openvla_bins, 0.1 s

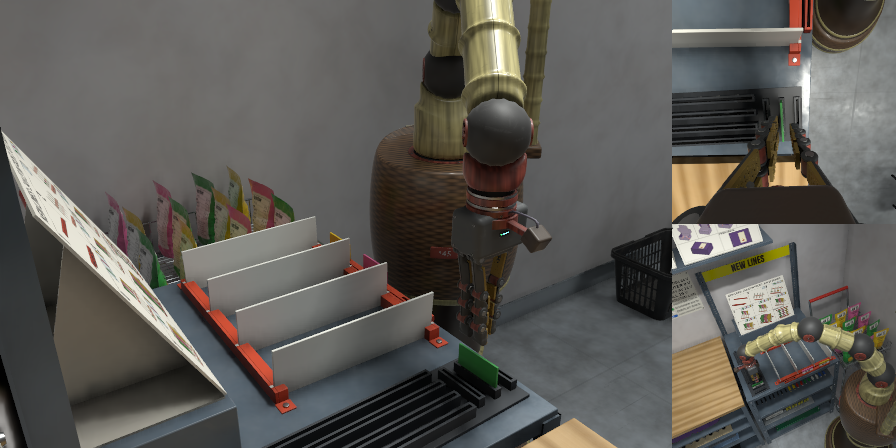R 205 140 890, 3 91 42, 83 -25 49, 17. Base. Camera 600, -3 -92 -40

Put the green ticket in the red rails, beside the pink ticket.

128 130 129 128 128 128 33 128 128 128
